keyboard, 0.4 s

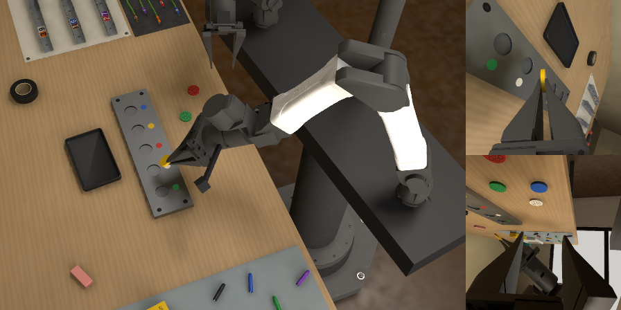R 7 1126 1008, 2 64 -77, 100 1 3, 47. L -98 1146 747, -77 60 22, -57 -80 17, 5. Camera 1231, 2 83 55, 100 -3 0

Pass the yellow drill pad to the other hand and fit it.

R> x1 L> a18 f28 w9 i1 j1 x2
